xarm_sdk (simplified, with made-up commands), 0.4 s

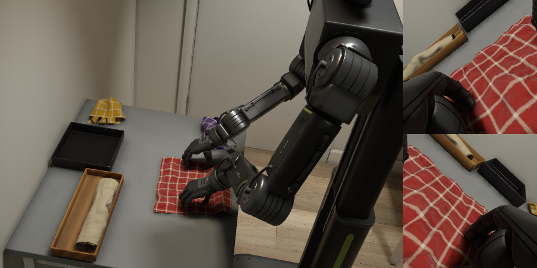R 358 -92 13, 1 7 -100, 99 13 2, 38, tips 12 14 105, 18 64 106, 3 64 105, -11 63 102, -23 66 92. L 339 58 12, 3 -6 -100, -99 -13 -2, 37, tips 12 -14 104, 17 -64 105, 3 -65 105, -11 -64 102, -23 -65 92. Base. Camera 286 1093 1111, 5 -78 -63, -98 -15 11
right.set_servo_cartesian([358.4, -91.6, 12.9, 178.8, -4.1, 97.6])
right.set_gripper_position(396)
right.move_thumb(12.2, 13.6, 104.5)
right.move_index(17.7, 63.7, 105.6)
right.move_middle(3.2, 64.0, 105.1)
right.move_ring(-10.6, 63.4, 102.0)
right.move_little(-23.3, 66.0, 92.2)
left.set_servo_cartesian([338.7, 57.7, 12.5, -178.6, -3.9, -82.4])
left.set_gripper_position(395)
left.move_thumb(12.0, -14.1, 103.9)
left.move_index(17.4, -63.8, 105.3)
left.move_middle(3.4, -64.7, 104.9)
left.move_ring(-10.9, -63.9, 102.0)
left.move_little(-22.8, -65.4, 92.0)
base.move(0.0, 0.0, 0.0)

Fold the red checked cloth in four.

right.set_servo_cartesian([359.1, -91.9, 9.9, 178.6, -4.1, 97.6])
right.set_gripper_position(54)
right.move_thumb(14.2, 35.5, 100.6)
right.move_index(17.7, 51.4, 103.3)
right.move_middle(3.2, 56.1, 104.1)
right.move_ring(-10.5, 54.8, 102.0)
right.move_little(-23.2, 56.6, 92.0)
left.set_servo_cartesian([340.0, 57.7, 9.8, -178.4, -3.8, -82.4])
left.set_gripper_position(44)
left.move_thumb(14.4, -37.1, 98.7)
left.move_index(17.4, -50.8, 103.3)
left.move_middle(3.4, -56.7, 104.1)
left.move_ring(-10.9, -56.9, 102.0)
left.move_little(-22.7, -58.3, 91.9)
